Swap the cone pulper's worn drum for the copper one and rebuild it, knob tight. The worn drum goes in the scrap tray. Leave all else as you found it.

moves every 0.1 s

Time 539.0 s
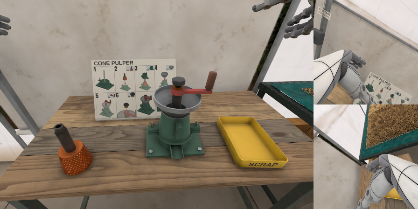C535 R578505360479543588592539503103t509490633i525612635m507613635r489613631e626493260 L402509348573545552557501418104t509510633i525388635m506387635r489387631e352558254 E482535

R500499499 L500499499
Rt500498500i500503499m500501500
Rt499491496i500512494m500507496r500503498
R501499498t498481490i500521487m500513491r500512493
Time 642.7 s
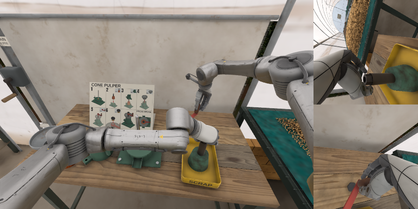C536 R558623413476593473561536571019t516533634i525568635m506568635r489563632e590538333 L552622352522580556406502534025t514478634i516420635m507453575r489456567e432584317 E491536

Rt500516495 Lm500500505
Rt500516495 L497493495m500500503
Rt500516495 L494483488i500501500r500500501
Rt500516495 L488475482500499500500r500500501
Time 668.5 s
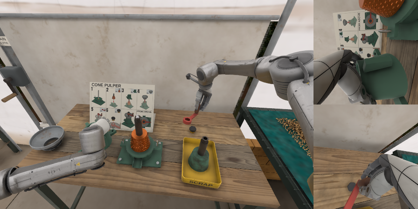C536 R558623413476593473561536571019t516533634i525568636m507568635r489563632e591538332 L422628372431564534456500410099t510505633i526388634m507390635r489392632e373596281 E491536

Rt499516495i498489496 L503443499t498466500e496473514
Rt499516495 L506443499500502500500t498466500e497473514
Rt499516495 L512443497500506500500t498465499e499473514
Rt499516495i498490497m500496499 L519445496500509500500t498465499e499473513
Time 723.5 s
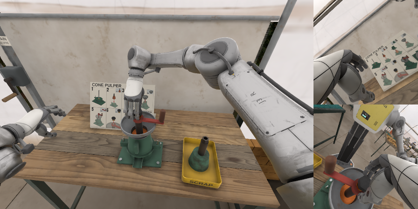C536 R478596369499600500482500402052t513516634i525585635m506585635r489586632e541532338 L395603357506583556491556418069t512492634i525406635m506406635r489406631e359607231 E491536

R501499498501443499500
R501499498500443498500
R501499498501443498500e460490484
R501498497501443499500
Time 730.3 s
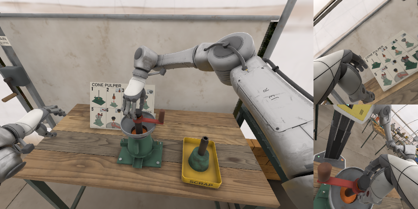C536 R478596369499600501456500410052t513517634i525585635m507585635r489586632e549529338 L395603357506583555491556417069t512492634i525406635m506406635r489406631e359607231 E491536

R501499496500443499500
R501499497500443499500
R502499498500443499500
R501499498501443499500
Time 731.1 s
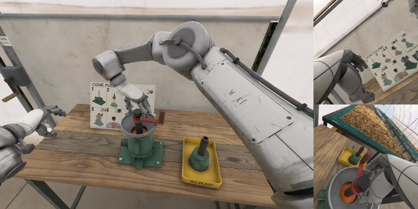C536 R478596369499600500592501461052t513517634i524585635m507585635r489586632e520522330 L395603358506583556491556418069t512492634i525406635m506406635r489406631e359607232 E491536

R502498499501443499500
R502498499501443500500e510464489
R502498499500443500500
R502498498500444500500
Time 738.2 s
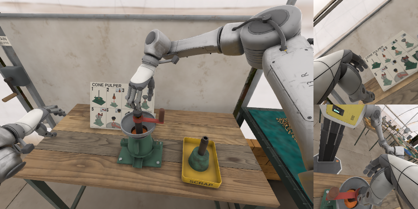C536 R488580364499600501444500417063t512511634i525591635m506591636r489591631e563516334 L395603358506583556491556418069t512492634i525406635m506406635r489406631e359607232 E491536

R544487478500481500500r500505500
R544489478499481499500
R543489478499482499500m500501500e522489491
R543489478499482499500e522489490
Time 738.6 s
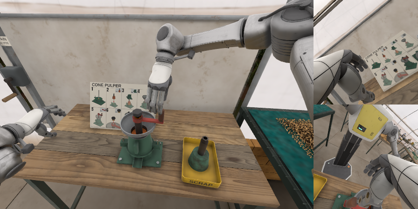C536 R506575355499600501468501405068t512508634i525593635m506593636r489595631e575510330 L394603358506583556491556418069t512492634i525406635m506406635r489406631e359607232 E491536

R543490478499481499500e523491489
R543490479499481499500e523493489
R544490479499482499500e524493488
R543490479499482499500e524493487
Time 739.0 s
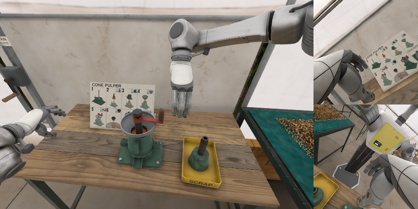C536 R523571347499600501494500400069t512508634i525593635m506594635r489595631e587506324 L394603358506583556491556418069t512492634i525406635m506406635r489406631e359607232 E491536

R540490479499483500500
R533492483499486500500
R524494487499490499500
R514497492500494499500
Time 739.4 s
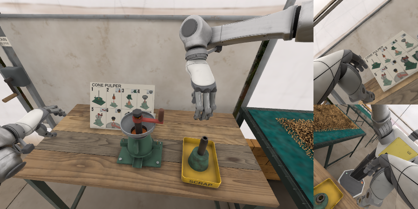C536 R535568341499600500512500401069t512508634i525593635m506594635r489595631e595504319 L394603358506583556491556418069t512492634i525406635m506406635r489406631e358607232 E491536

R507498496
R502499499
hold
hold
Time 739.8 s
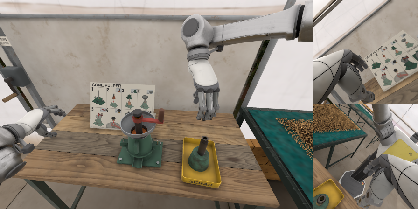C536 R536568341500600500513500401069t512508634i525593635m506594635r489595631e597504318 L394603358506583556491556418069t512492634i525406635m506406635r489406631e359607232 E491536

hold
R501500498
hold
R501500498
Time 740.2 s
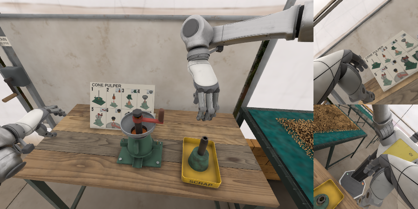C536 R536568341500600500513500401069t512508634i525593635m506594635r489595631e597504318 L394603358506583556491556418069t512492634i525406635m506406635r489406631e359607232 E491536

hold
hold
hold
hold
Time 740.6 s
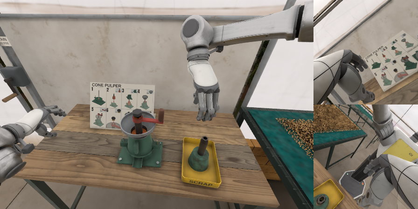C536 R536568340500600500513500401069t512508634i525593635m506594635r489595631e597504318 L394603358506583556491556418069t512492634i525406635m506406635r489406631e359607232 E491536

done
